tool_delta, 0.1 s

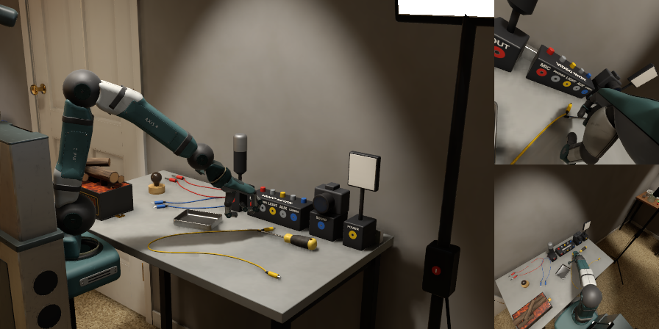R -5 612 1519, 8 100 -1, 96 -8 27, 21, tips 17 22 106, 17 72 107, 7 43 74. Camera 669, 0 28 96, 100 -1 0

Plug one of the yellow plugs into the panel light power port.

R499510501497511515501t500500500i500500500m500500500
